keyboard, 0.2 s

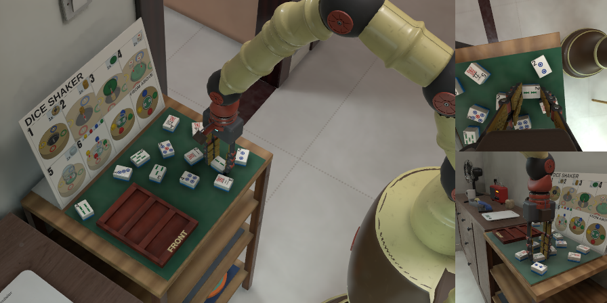R 39 1355 1008, 0 100 0, 76 1 -64, 41. Camera 1396, 3 79 61, 100 -4 0

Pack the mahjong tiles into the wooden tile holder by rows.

> a1 r18 s1 q1 x6
